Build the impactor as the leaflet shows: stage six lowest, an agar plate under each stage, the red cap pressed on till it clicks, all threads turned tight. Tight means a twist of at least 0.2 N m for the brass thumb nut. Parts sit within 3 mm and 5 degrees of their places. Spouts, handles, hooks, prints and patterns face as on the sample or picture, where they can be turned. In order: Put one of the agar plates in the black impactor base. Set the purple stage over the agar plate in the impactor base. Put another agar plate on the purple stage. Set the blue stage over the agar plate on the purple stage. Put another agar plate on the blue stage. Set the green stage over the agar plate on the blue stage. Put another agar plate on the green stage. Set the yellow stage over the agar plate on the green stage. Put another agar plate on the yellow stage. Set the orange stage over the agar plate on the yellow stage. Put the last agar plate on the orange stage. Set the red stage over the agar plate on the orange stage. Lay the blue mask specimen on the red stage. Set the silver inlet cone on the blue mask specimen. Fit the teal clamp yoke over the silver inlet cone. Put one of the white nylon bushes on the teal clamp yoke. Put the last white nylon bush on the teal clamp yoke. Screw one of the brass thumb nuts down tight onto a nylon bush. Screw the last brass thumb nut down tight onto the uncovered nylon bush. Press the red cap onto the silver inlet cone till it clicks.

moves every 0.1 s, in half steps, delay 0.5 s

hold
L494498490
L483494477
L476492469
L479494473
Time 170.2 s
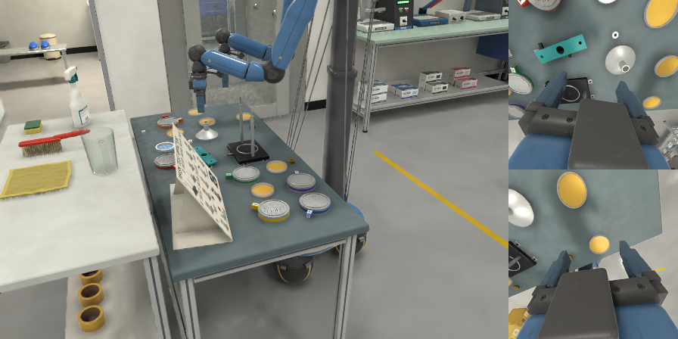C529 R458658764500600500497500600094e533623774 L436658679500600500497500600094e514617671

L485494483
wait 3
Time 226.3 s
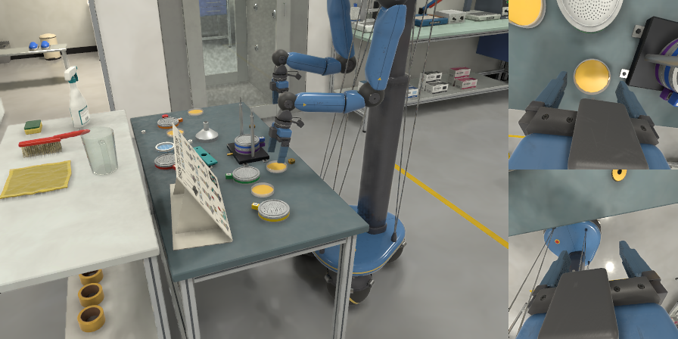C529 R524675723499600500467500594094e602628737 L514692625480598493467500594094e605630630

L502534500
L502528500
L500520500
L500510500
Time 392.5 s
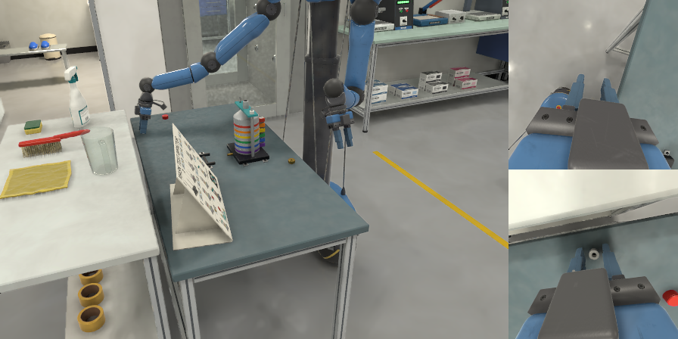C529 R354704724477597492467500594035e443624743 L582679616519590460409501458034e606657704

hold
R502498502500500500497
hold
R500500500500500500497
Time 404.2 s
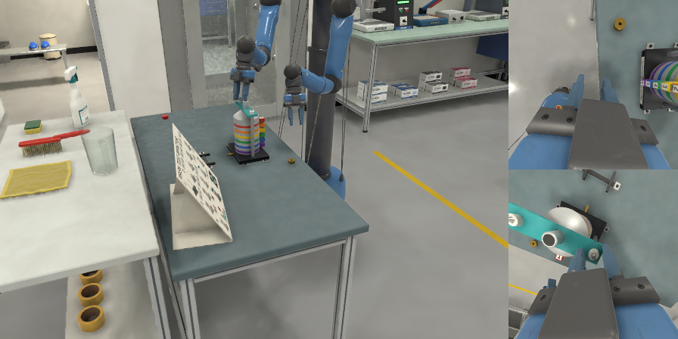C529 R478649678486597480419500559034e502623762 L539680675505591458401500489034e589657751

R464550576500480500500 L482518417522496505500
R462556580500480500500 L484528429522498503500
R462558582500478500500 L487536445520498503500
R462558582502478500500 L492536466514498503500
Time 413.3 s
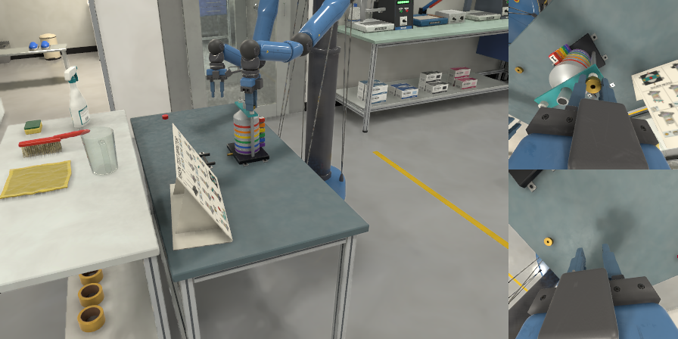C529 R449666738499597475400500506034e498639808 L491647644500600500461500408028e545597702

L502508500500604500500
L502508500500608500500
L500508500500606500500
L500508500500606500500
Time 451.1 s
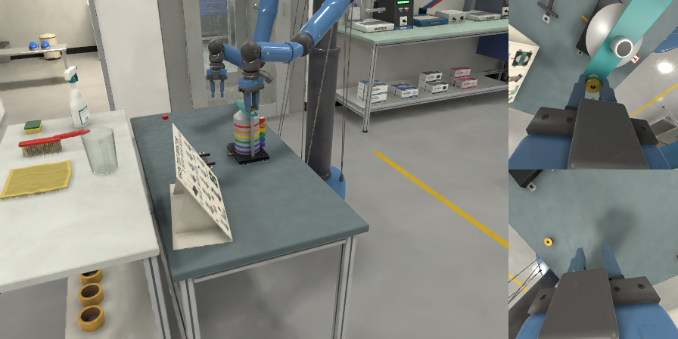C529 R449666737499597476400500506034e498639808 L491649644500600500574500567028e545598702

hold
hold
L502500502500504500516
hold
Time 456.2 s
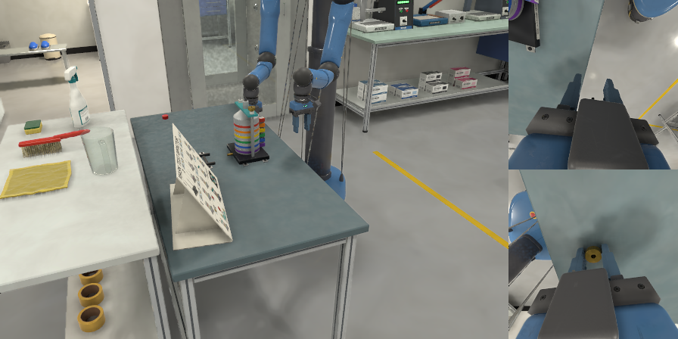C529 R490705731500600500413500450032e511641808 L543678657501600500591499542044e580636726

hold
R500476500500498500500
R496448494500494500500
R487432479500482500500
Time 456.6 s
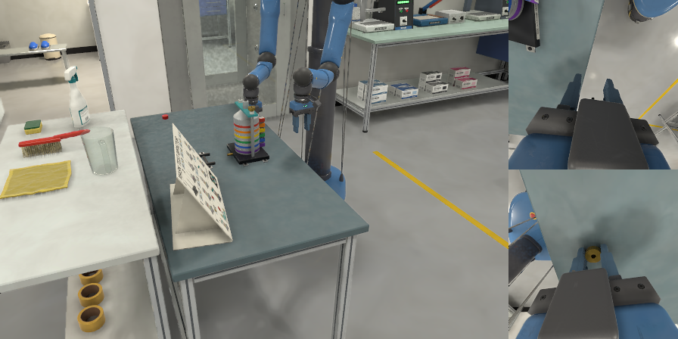C529 R490705731500600499413500450028e511641808 L543678657501600500591499542044e580636726

R478426461500472500500
R475426449500466500500
R477428443500464500500
R479428441500464500500
R481426439500464500500
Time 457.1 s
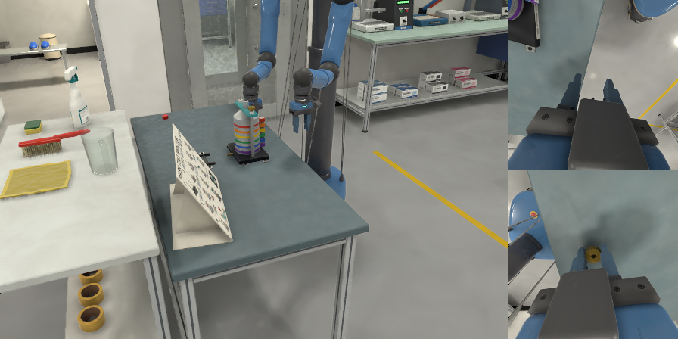C529 R490699730500600499414500448028e511641808 L543678657501600500591499542044e580636726

R485424439500464500500
R487424441500464502500
R489424442500464502500
R493426442500464500500
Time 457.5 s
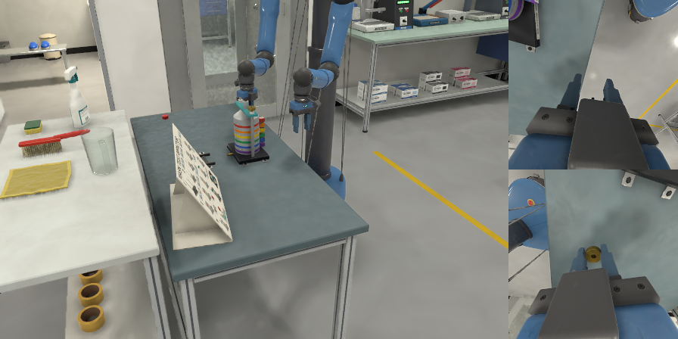C529 R484681718500600499432500427028e506635793 L543678657501600500591499542044e580636726

R495432446500466500500
R496440452500470500500
R496444454498472500500
R496446454498470500500
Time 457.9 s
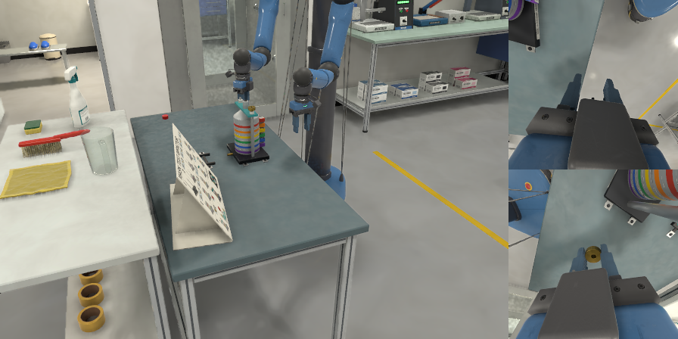C529 R481667707500600500452500412028e503628781 L543678657501600500591499542044e580636726

R496450452500468500500
R496458452500466500500
R496474458500468500500
R498490466498470500500
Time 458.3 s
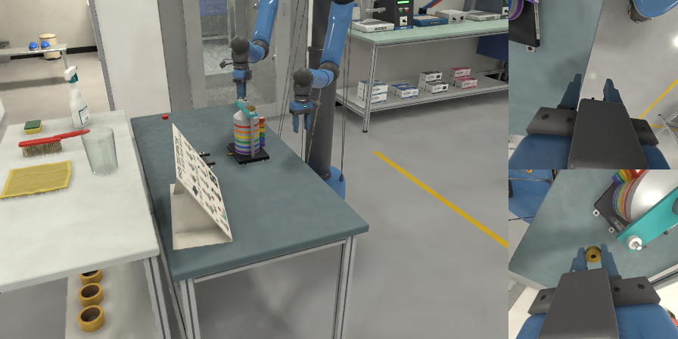C529 R479652695500600500476500403028e500617768 L543678657501600500591499542044e580636726

R499506478498476500500
R499516490500484500500
R502512498500492500500
hold
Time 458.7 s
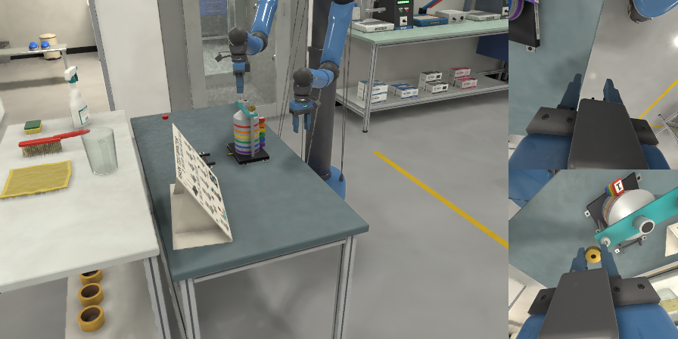C529 R478641684500600500500500400028e498604758 L543678657501600500591499542044e580636726

hold
hold
hold
R498512500
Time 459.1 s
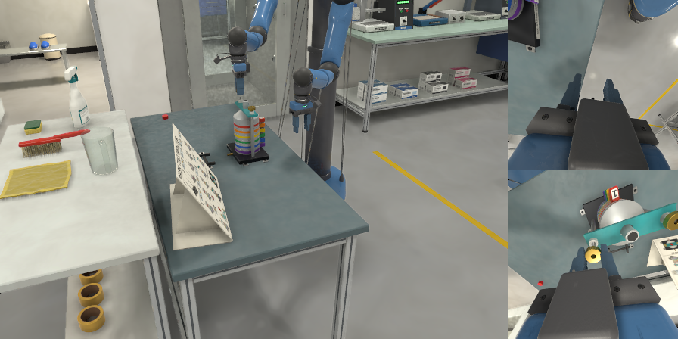C529 R478643679500600500519500402028e498598755 L543678657501600500591499542044e580636726

R498524500
R500526500
R500520500
hold
R498506500
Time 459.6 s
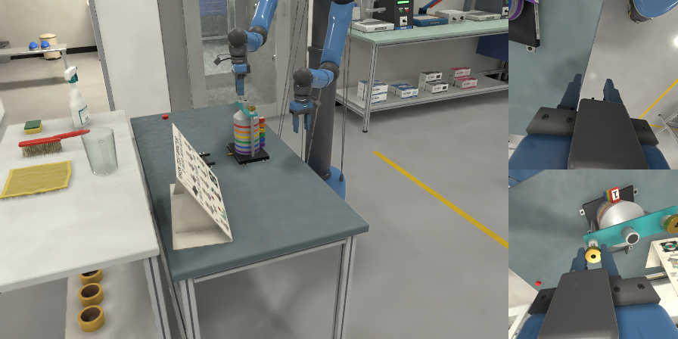C529 R478643679500600500520500402028e498599755 L543678657501600500591499542044e580636726

hold
hold
R498506500500546500500
R498506500500592500500
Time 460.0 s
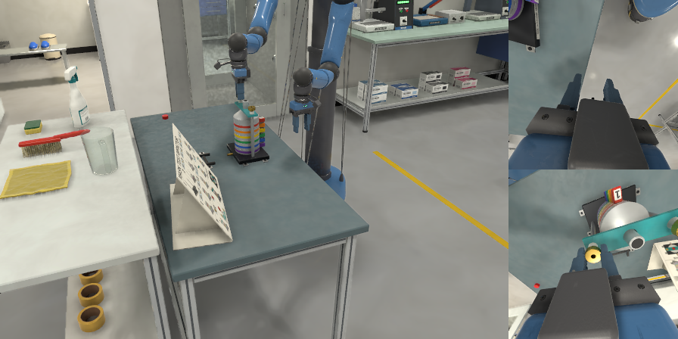C529 R478647679500600500520500402028e498599755 L543678657501600500591499542044e580636726

R498506500500608500500
R498506500500608500500
R498506500500608500500
R498506500500610500500
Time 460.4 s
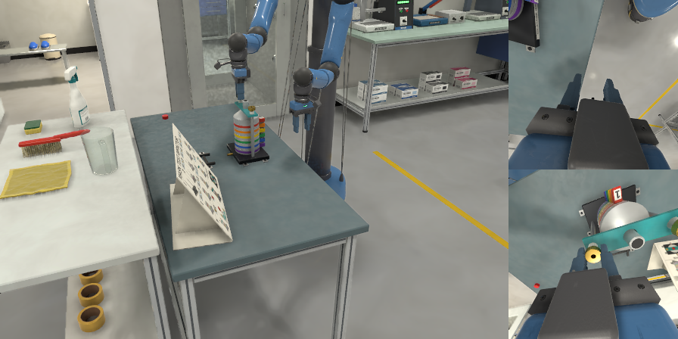C529 R478647679500600500520500402028e498599755 L543678657501600500591499542044e580636726

R498506500500610500500
R498506498500610500500
R498506498500610500500
R498506498500610500500
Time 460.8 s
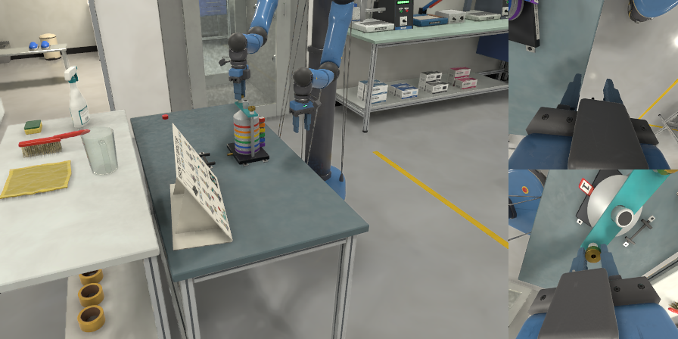C529 R478647679500600500448500414028e498599755 L543678657501600500591500542044e580636726

R498506498500610500500
R498508498500610500500
R498508500500610500500
R496508500500608500500
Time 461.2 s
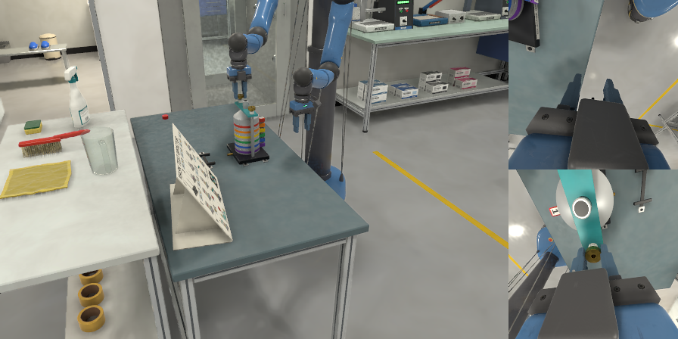C529 R478647679500600500402500480028e498599755 L543678657501600500591500542044e580636726

R496508500500608500500
R496508500500610500500
R496508500500610500500
R496508500500610500500
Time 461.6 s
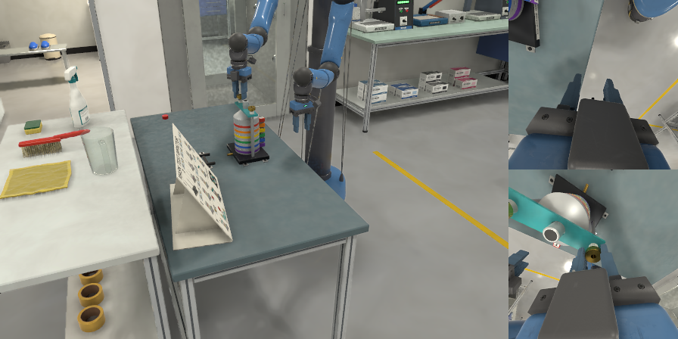C529 R479647679500600500425500567028e498600756 L543678657501600500591500542044e580636726

R496508500500610500500
R496508500500610500500
R496508500500610500500
R496508500500610500500
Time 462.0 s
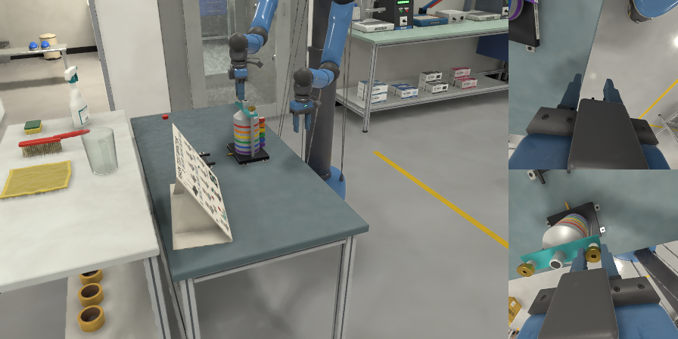C529 R479647679500600500487500599028e498599755 L543678657500600500591500542044e580636726

R498508500500610500500
R498508500500602500500
R498508500500564500500
hold
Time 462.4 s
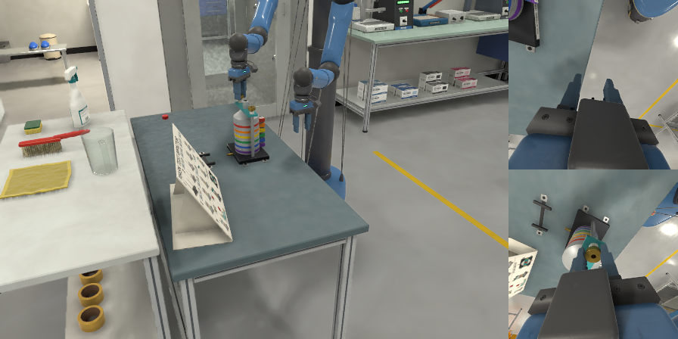C529 R479647679500600500564500577028e498599755 L543678657500600500591500542044e580636726

hold
hold
R498508500500500500510
R498508500500500500509
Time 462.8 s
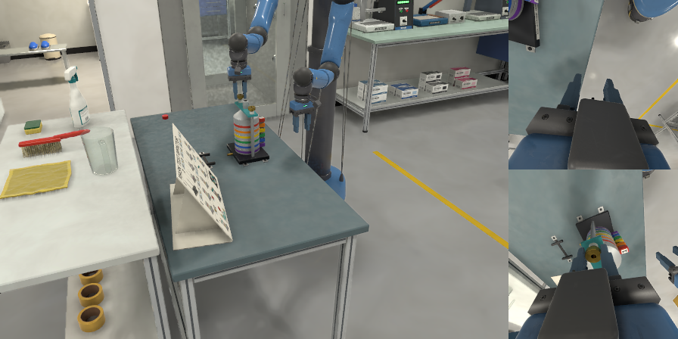C529 R478647679500600500600500507028e498599755 L543678657501600500591500542044e580636726

hold
R498506500
R498500500500476500500
R500498502500432500500
R502496502500402500500
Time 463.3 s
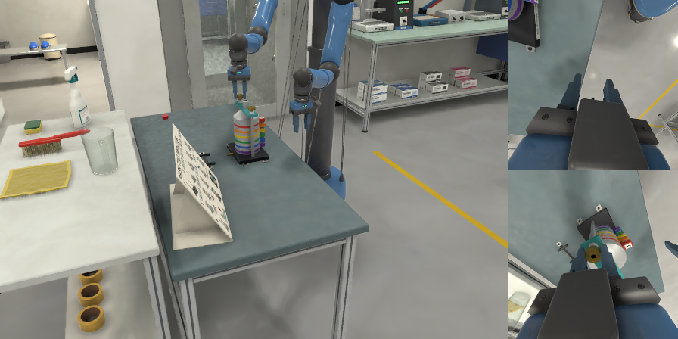C529 R478647679500600500600500497028e498599755 L543678657501600500591500542044e580636726

R502498502500392500500
R500500500500390500500
R500500500500390500500
R500500500500390500500
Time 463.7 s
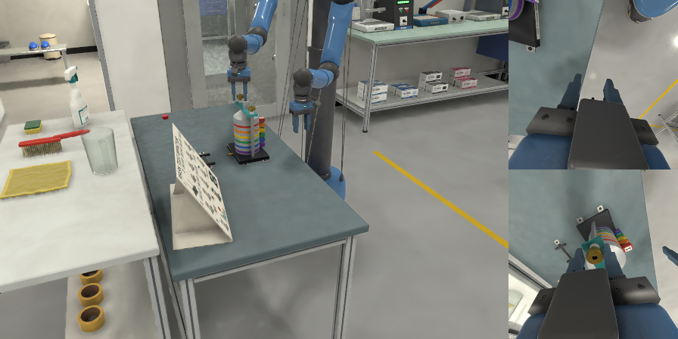C529 R478649679500600500598500521037e498599755 L543678657501600500591499542044e580636726

R500500500500392500500
R502498500500392500500
R502498500500390500500
R500500500500390500500
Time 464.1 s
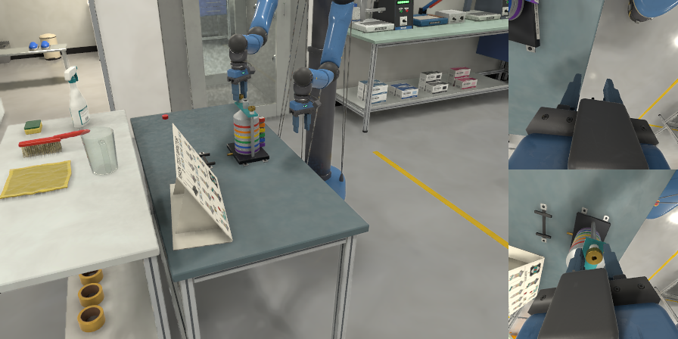C529 R478648679500600500559500581037e498599755 L543678657501600500591499542044e580636726

R500500500502392500500
R500500502502392500500
R500498500500390500500
R500498500500390500500
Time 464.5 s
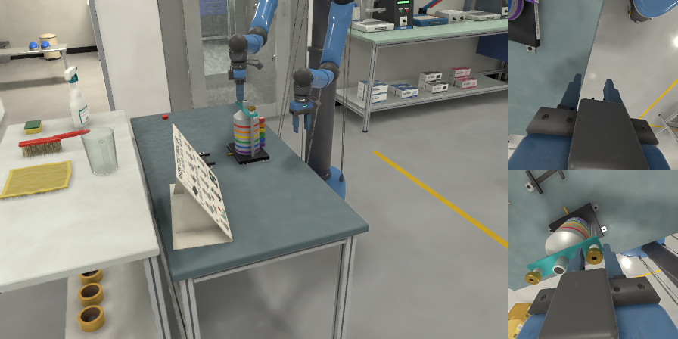C529 R478648679500600500470500595037e498600756 L543678657501600500591499542044e580636726

R502498500500390500500
R502500502500392500500
R500500502500392500500
R500500500500390500500
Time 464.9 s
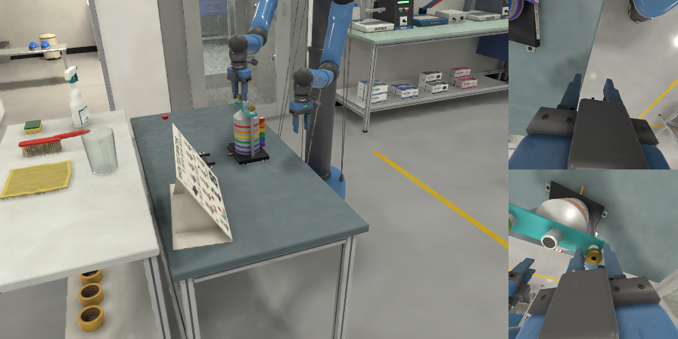C529 R478648679500600500414500551037e498599755 L543678657501600500591499542044e580636726

R500498500500390500500
R500500500500390500500
R500500500500390500500
R500498500500392500500
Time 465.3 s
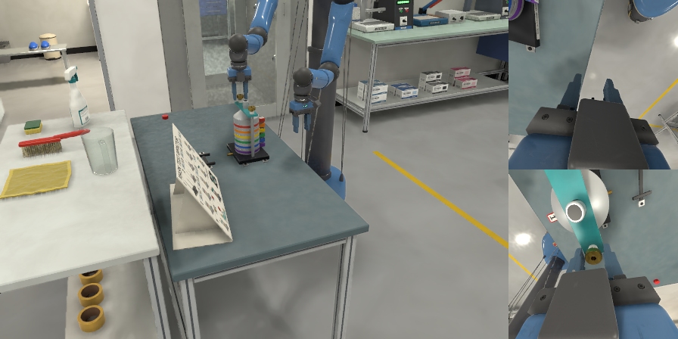C529 R478648679500600500404500471037e498600755 L543678657501600500591499542044e580636726

R500498502500392500500
R500500502500390500500
R500500500500390500500
R500500500500392500500
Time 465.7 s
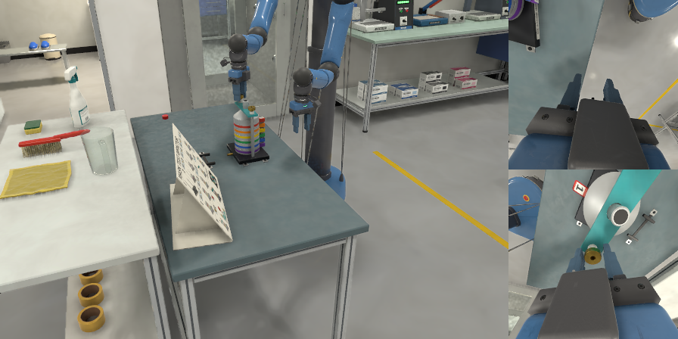C529 R478648678500600500457500410037e498600755 L543678657501600500591499542044e580636726

R500500500500392500500
R500500500500416500500
R502498500500458500500
hold
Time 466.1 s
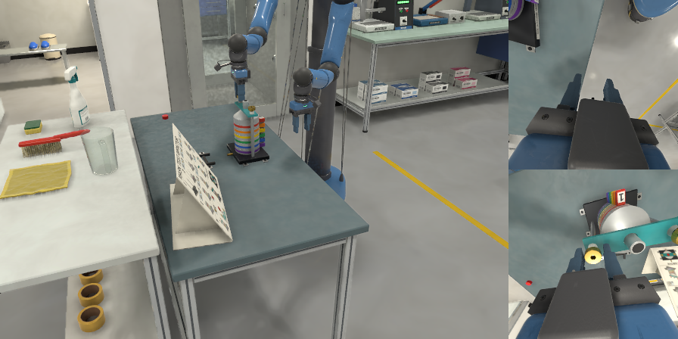C529 R478648679500600500538500408037e498599755 L543678657501600500591499542044e580636726

hold
R500500502500502500493
hold
hold
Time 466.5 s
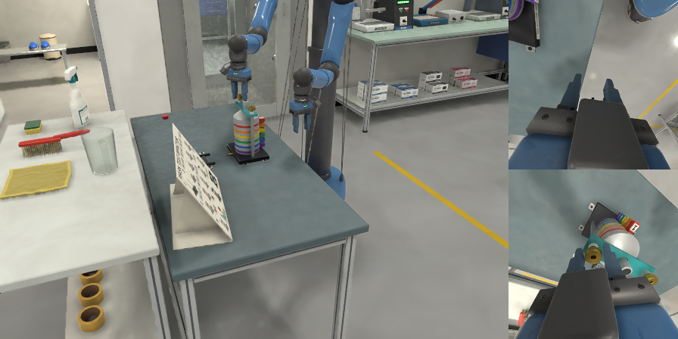C529 R478648678500600501589500453037e498599755 L543678657501600500591499542044e580636726

R500498500
R500498500500500500493
hold
hold
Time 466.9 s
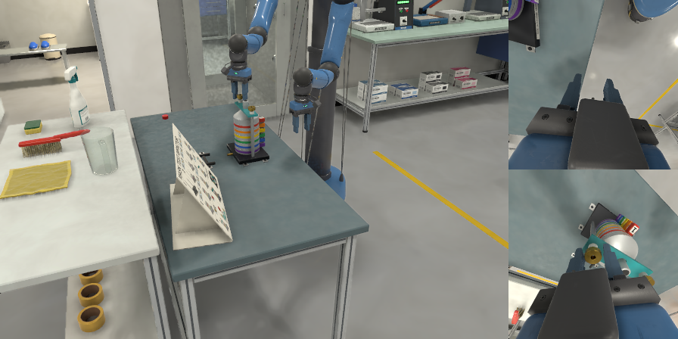C529 R478648679500600501588500453037e498599755 L543678657501600500591499542044e580636726

hold
R500500500500524500493
R500500500500568500504
R500500500500598500500
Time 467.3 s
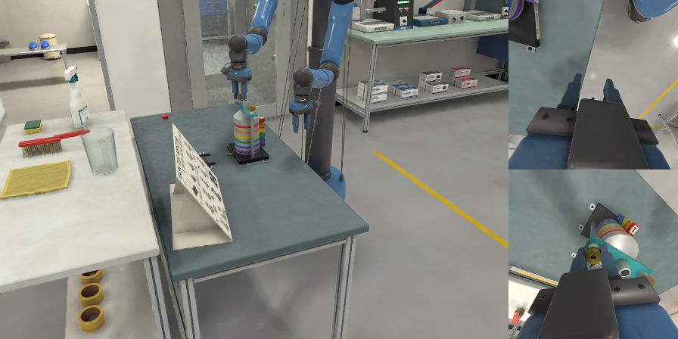C529 R478648679500600501588500453028e498599755 L543678657501600500591499542044e580636726

R500500500500608500500
R500500500500610500500
R500500500500610502500
R500500498500610502500
R502500498500608500500
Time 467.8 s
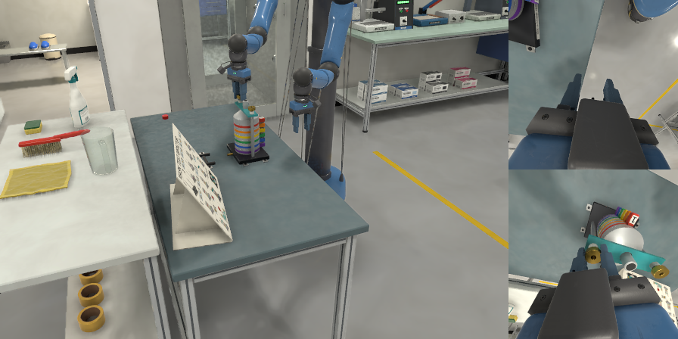C529 R478648679500600500568500426028e498599755 L543678657501600500591499542044e580636726

R500500498500608500500
R500500498500610500500
R500500498500610500500
R500500498500610500500
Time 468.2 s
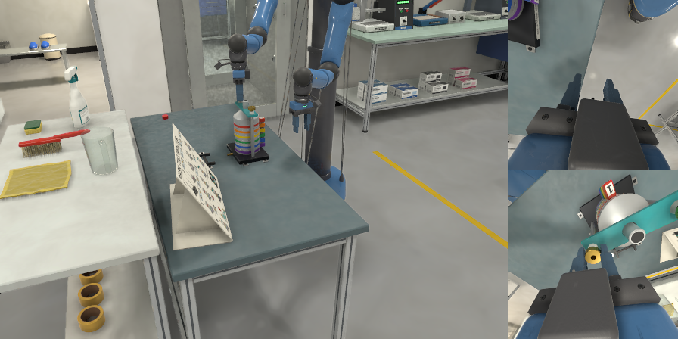C529 R478648679500600500491500400028e498599755 L543678657501600500591499542044e580636726

R500500498500610500500
R500500496500608500500
R500500496500608500500
R500500496500610500500
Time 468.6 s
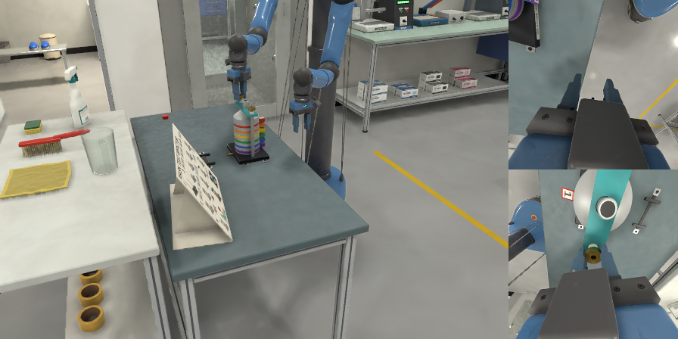C529 R478648679500600500420500440028e498600756 L543678657501600500591499542044e580636726

R498500496500610500500
R498500496500610500500
R498500498500610500500
R498500498500608500500
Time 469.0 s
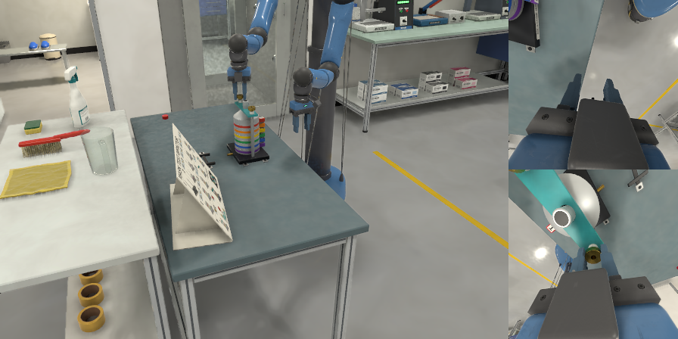C529 R478648679500600500404500528028e498600756 L543678657501600500591499542044e580636726

R498500498500608500500
R498500498500610500500
R498500498500610500500
R498500498500610500500
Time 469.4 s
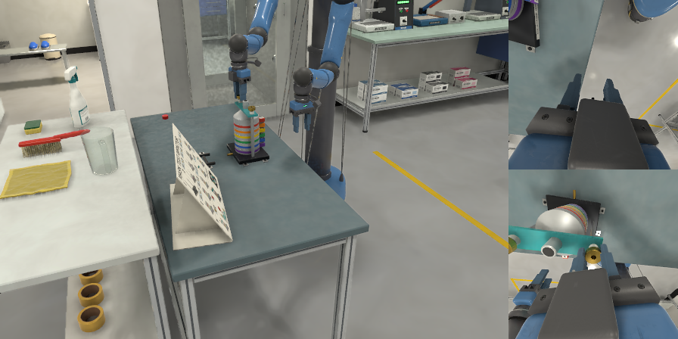C529 R479649679500600500448500585028e498600756 L543678657501600500591500542044e580636726

R498500498500610500500
R498500500500610500500
R498500500500608500500
R498500500500608500500
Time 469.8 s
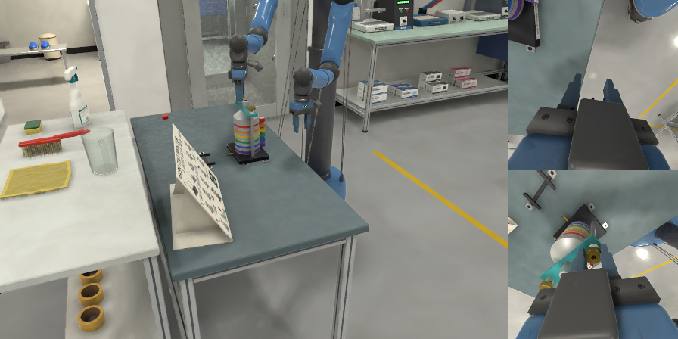C529 R479649679500600500537500593028e498600755 L543678657501600500591499542044e580636726

R498500500500584500500
R500500500500540500500
R500500500500510500500
hold
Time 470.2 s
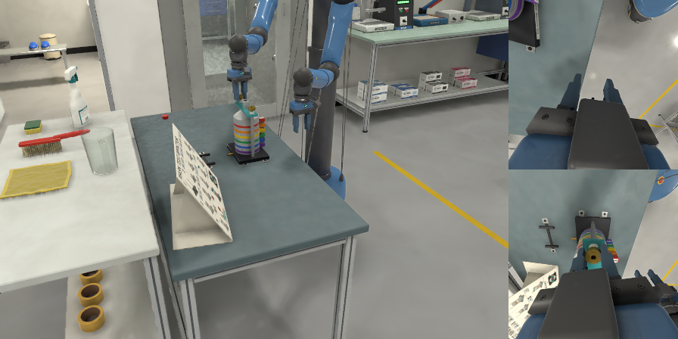C529 R479649679500600500590500544028e498599755 L543678657501600500591499542044e580636726

hold
R500500500500500500510
hold
hold
